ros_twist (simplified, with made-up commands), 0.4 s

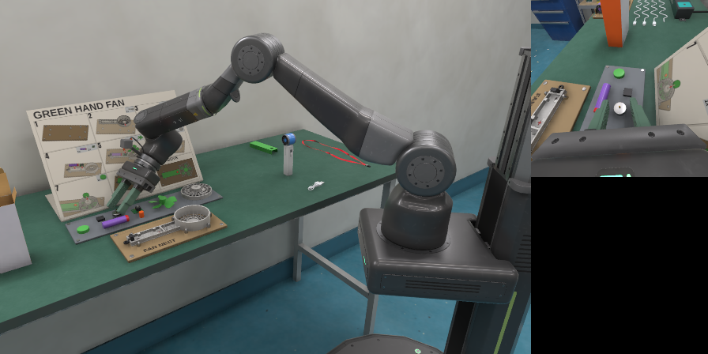R 804 -32 834, 41 66 -63, 85 -53 0, 37. Base. Camera 312 841 1335, 11 -91 -41, -99 -12 0

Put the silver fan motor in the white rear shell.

twist: {linear: {x: 0.002, y: 0.001, z: -0.017}, angular: {x: 0.00, y: 0.00, z: 0.00}}
gripper: {position: 0.037}
cmd_vel: {linear: {x: 0.000, y: 0.000}, angular: {z: 0.000}}
